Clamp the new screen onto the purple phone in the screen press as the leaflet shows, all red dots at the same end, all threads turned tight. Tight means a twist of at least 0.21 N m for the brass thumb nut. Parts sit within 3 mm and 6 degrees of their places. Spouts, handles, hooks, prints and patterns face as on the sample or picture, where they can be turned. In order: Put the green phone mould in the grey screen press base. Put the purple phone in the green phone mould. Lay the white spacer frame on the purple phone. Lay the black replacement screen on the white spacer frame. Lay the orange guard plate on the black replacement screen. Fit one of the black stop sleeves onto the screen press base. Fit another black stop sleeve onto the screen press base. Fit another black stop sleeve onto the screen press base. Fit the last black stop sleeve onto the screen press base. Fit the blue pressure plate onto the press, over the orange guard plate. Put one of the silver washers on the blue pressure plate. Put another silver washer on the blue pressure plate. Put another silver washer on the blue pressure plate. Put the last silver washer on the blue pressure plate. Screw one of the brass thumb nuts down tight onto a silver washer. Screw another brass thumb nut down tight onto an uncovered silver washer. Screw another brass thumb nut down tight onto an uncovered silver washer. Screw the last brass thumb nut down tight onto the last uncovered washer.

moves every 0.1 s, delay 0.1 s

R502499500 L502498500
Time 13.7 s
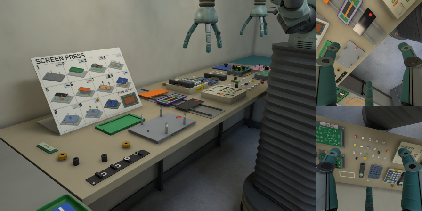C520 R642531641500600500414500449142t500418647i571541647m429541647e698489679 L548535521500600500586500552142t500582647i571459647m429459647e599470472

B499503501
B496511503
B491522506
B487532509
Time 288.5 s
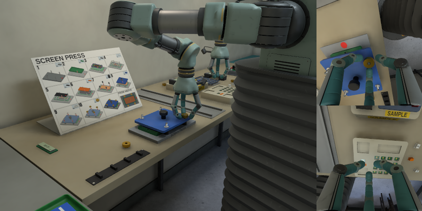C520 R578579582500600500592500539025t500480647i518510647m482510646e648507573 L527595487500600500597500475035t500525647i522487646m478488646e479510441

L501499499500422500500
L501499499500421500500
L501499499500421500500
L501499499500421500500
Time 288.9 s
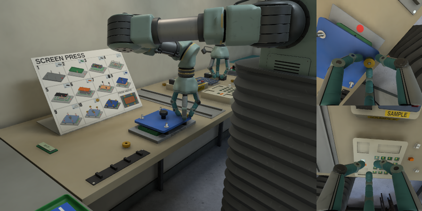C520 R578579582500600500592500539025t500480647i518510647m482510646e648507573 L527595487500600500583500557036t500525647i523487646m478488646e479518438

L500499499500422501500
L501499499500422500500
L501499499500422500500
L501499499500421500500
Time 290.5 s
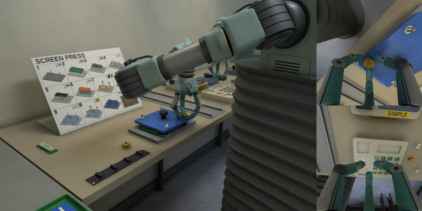C520 R578579582500600500592500539025t500480647i518510647m482510646e648507573 L527595487500600500424500434036t500526647i523487646m478488646e485547431

L500498499500478500500
hold
L501499499500497500500
hold
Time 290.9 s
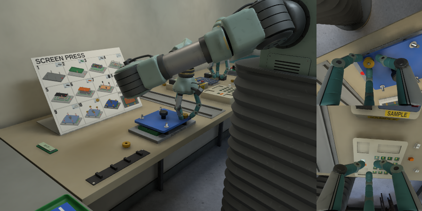C520 R578579582500600500592500539025t500480647i518510647m482510646e648507573 L527595487500600500445500417036t500526647i523487646m478488646e485547431

hold
Lt500495500i497502500m503502500
Li496503500m504502500
Lt500495500m504502500
Lt500495500i496502500m504502500
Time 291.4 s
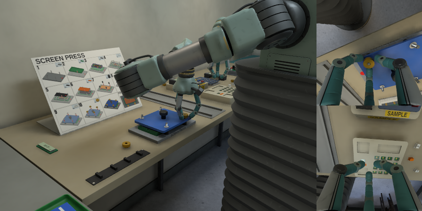C520 R578579582500600500592500539025t500480647i518510647m482510646e648507573 L527595486500600500445500417029t500521647i520488646m481489646e485547431

Lt500495500i496502500m500499500
Lt500495500i496502500m500499500
Lt500495498i494503497m507504497
Lt500492495i489507494m513508494
L501499500500502500500
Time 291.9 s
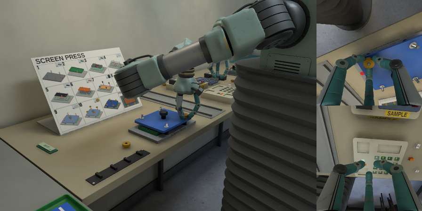C520 R578579582500600500592500539025t500480647i518510647m482510646e648507573 L527595486500600500445500417023t500517647i517490646m482489646e485547431

L501498500500513500500t500491496i488507494m513508494
L501498499500528500500t500491496
L500498499500545500500m512507494
L500498499500557500500i489507494
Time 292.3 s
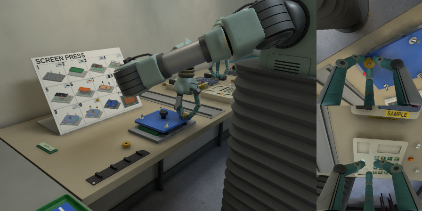C520 R578579582500600500592500539025t500480647i518510647m482510646e648507573 L527595487500600500427500432022t500518646i516490646m482491646e484545431

L500498499500564500500
L501498499500567500500
L501498499500569500500
L501498499500569500500
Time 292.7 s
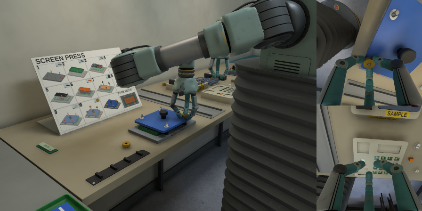C520 R578579582500600500592500539025t500480647i518510647m482510646e648507573 L527595487500600500401500486022t500518646i516490646m482491646e483540432

L501498499500570500500
L501498499500570500500
L501498499500570500500i491508495m513505494
L501498499500569500500
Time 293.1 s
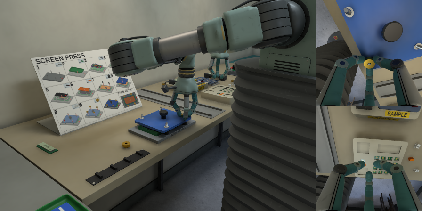C520 R578579582500600500592500539025t500480647i518510647m482510646e648507573 L527595487500600500424500565022t500518646i516490646m482491646e480531434

L501498499500569500500
L501498499500569500500
L501498498500569500500t500490495
L501498498500570500500
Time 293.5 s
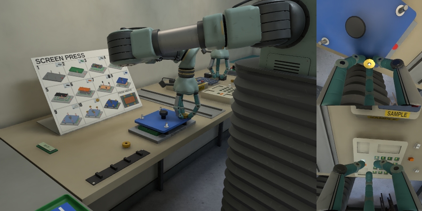C520 R578579582500600500592500539025t500480647i518510647m482510646e648507573 L527595487500600500489500599022t500518646i517491646m483491646e479524436

L501498498500570500500t500488494i488508493m514506493e499476509
L501498498500570500500t500486494i486508493m515507493
L501498498500569500500t500485493i485509491m517508491
L501498498500568500500i485510491
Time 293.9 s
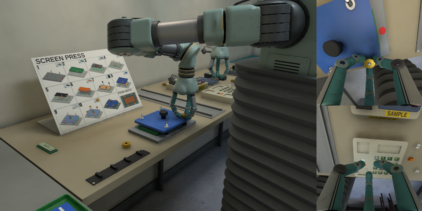C520 R578579582500600500592500539025t500480647i518510647m482510646e648507573 L527595487499600500552500585022t500518646i517491646m483491646e479519438

L501498498500562500500
L501498498500553500500
L501498498499536500500
hold
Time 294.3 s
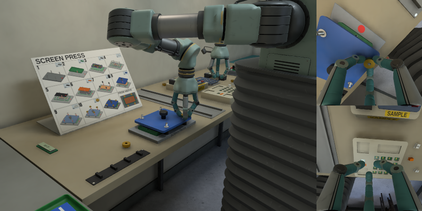C520 R578579582500600500592501539025t500480647i518510647m482510646e648507573 L527595487500600501595500532021t500518646i516490646m482493646e479512441

Lm519505491
L500498497500503500500i488512492
hold
hold
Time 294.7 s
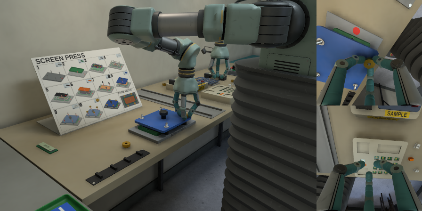C520 R578579582500600500592501539025t500480647i518510647m482510646e648507573 L527595487500600500597500525021t500518646i516490646m482493646e479511441

L500498497500508500500
L500498497500516500500
L500498497500526500500i488512492m520503491
L500498497500533500500
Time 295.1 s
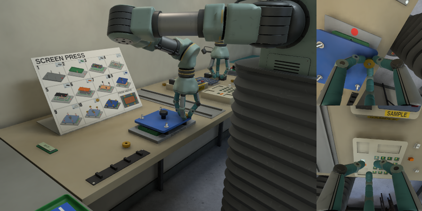C520 R578579582500600500592501539025t500480647i518510647m482510646e648507573 L527595487500600500599500515021t500518646i516491646m482493646e479511441

L500498498500537500500
L500498498500539500500
L499498498500540501500
L499498498500540501500
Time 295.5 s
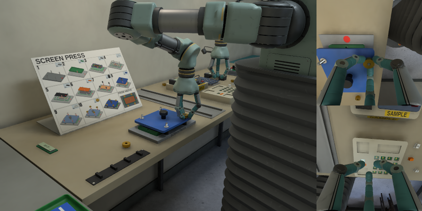C520 R578579582500600500592501539025t500480647i518510647m482510646e648507573 L527595487500600500596500472021t500517646i516489646m483494646e480507443

L499498499500540500500t499486493i487515491m520501491e503484508
L500498500500540500500i487517491m519498492
L500498500500540500500t499487494i489519491m519496493
L500498500500540500500
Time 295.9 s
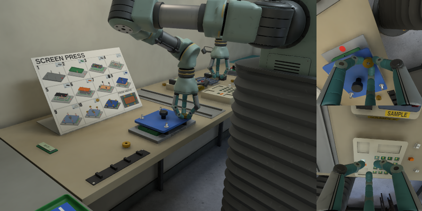C520 R578579582500600500592500539025t500480647i518510647m482510646e648507573 L527595486500600500579500439020t500516646i515486646m483497645e481503445

L500498500500537500500t499488494i491522491m520493493
L500498501500531500500e500499501
L500498501501522501500
hold
